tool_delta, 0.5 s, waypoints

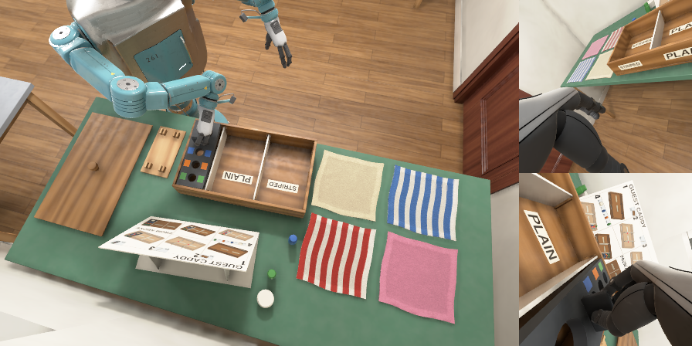R -259 943 515, -41 90 -17, -3 -19 -98, 4, tips 16 37 123, 23 57 125, 3 56 125. L 29 884 856, 0 100 0, -61 0 79, 96, tips 15 12 123, 21 -106 124, 4 -106 125. Base. Camera 1063, -4 93 37, 100 4 0

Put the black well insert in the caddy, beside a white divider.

R503498507500500500496t503526488i498486494m502490495 L500500500
